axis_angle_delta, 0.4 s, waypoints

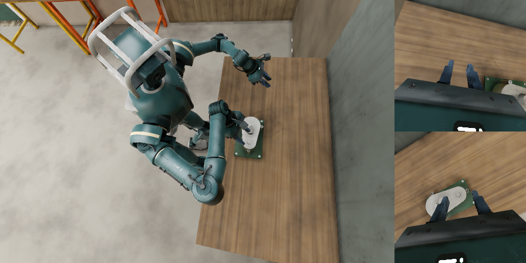R 412 -104 186, 52 -15 -84, -27 -96 1, 55. L 499 209 156, 67 -3 -74, -4 -100 0, 31. Base. Camera 398 -421 1031, -22 34 -91, 97 18 -17

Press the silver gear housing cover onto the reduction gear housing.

done
